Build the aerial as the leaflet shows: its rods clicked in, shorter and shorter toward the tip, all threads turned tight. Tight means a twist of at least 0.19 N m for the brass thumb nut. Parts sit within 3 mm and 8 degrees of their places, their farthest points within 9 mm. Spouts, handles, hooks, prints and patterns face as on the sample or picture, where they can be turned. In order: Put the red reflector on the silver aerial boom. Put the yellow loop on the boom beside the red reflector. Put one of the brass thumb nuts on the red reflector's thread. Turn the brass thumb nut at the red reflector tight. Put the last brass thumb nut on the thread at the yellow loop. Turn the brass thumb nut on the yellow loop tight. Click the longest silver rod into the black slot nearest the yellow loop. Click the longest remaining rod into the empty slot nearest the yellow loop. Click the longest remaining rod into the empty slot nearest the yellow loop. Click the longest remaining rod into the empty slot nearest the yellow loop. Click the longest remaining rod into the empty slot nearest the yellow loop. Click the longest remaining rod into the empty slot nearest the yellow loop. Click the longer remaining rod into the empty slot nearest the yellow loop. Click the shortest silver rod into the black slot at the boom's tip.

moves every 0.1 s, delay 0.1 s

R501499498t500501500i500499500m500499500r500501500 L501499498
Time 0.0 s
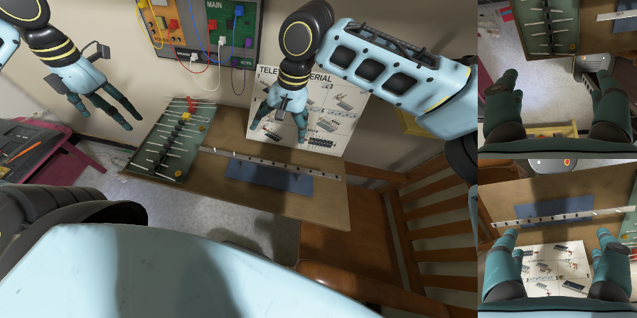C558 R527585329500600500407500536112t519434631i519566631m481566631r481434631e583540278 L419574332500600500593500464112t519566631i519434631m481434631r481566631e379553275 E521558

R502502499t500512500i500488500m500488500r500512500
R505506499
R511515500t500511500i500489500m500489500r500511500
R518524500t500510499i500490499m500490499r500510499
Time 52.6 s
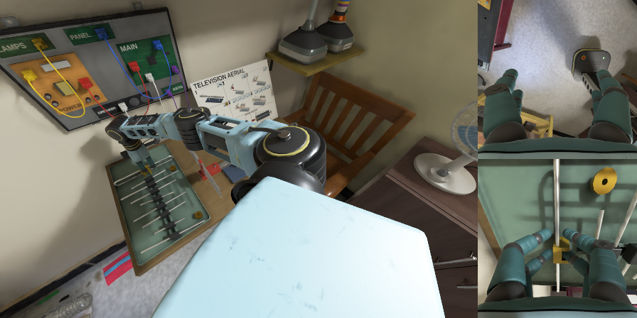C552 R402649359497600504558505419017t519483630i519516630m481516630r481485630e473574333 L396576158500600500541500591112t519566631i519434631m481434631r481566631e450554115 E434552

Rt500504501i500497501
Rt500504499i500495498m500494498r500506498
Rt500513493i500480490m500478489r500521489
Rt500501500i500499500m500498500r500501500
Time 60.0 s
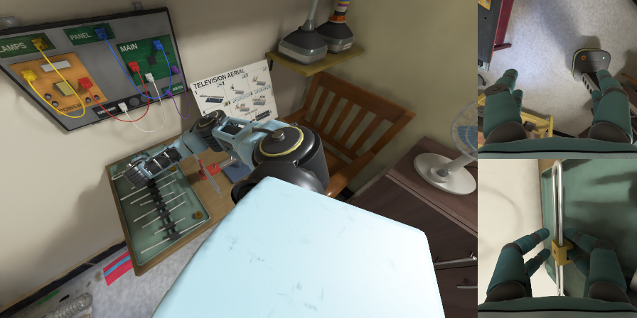C552 R397649364462562569537578450022t519481631i519519631m481521631r481481631e485581339 L396576158500600500541500591112t519566631i519434631m481434631r481566631e450554115 E434552

R504499496489500493500
R504498497490500493500
R503498497491500494500
R502497498493500495500
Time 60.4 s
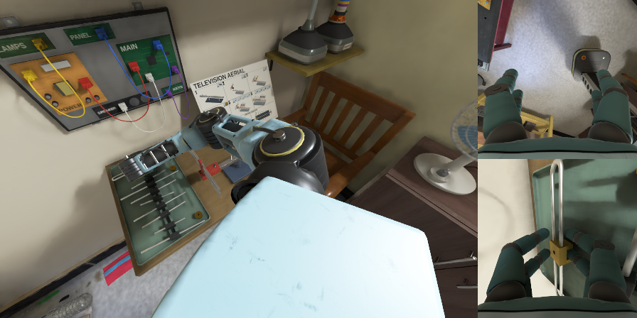C552 R398650363468572562543569442022t519481631i519519631m481521631r481481631e486579340 L396576158500600500541500591112t519566631i519434631m481434631r481566631e450554115 E434552

R502497499495500497500
hold
hold
hold
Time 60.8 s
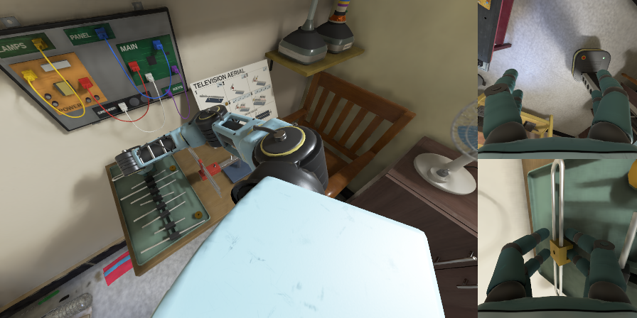C552 R399649362471577557546563438022t519481631i519519631m481521631r481481631e485578341 L396576158500600500541500591112t519566631i519434631m481434631r481566631e450554115 E434552

hold
R500499501497500498500t500494500i500506500m500505500r500494500
R499498502495500496500t500487500i500513500m500512500r500488500
R499498503493500494500m500511500
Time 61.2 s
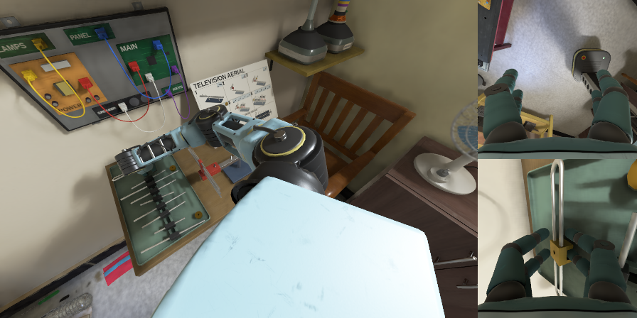C552 R399649362471578556547562437024t519480631i519520631m481522631r481480631e485578341 L396576158500600500541500591112t519566631i519434631m481434631r481566631e450554115 E434552

R498498503491500494500t500493500i500508500
R498499504489500493500
R498499505488500492500
R497500505487500490500
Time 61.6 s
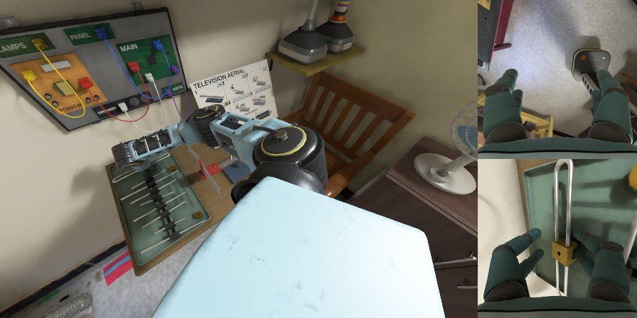C552 R398649363477584549551553432046t519469631i519531631m481532631r481469631e483577340 L396576158500600500541500591112t519566631i519434631m481434631r481566631e450554115 E434552

R497500505486500489500
R498501504485500489500
R499502503485500490500
R500502502485500490500
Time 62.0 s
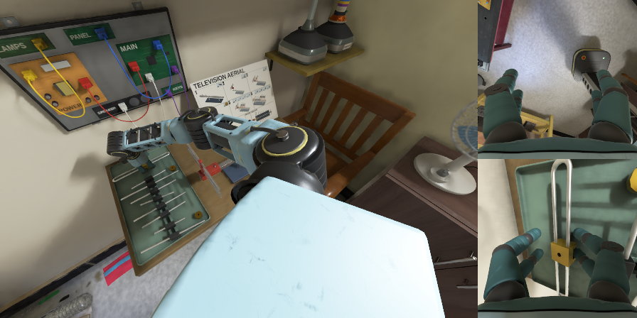C552 R397649364487592536556537425046t519469631i519531631m481533631r481469631e477576336 L396576158500600500541500591112t519566631i519434631m481434631r481566631e450554115 E434552

R501503500486500491500
R502502498490500493500e461490452
R504501497494500496500e466491456
Re478494469
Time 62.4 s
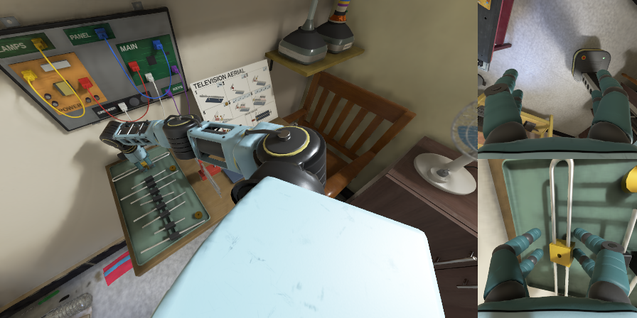C552 R397651365496598521558519421046t519469631i519531631m481533631r481469631e467574325 L396576158500600500541500591112t519566631i519434631m481434631r481566631e450554114 E434552

Rm500499500
hold
hold
Rm500499500
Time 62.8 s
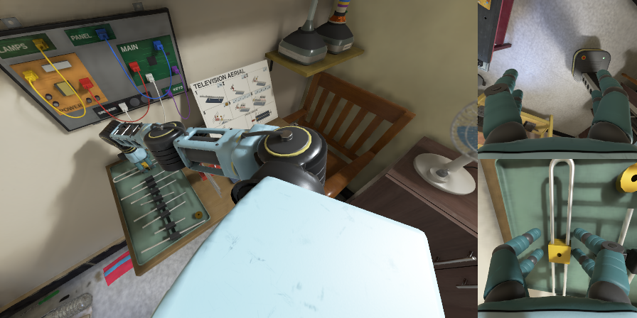C552 R397651364498598518559516421046t519469631i519531631m481533631r481469631e461573317 L396577158500600500541500591112t519566631i519434631m481434631r481566631e450554115 E434552

hold
R502498499
R501495500e508501516
R502491499e518503531
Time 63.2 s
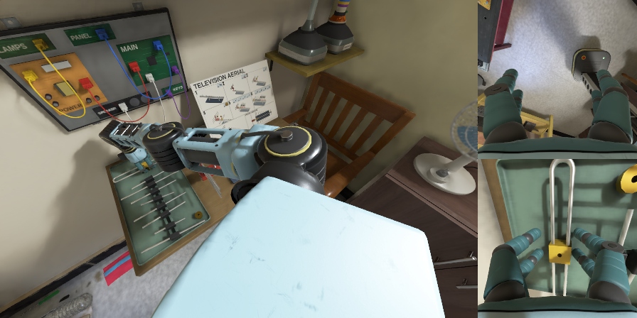C552 R397651364498598519559516421046t519469631i519531631m481532631r481469631e461573317 L396577158500600500541500591112t519566631i519434631m481434631r481566631e450554115 E434552

R504486499500501500500e524503539
R505482499500503501500
R505483498500508503500
R504486496500514504500
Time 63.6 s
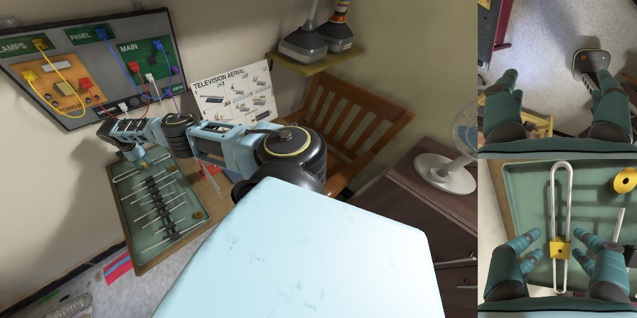C552 R398647364498598519557516420046t519469631i519531631m481532631r481469631e467573326 L396576158500600500541500591112t519566631i519434631m481434631r481566631e450554114 E434552

R503490495500520506500
R501492495499526507500
R500494496499531509500
R499495497498535511500
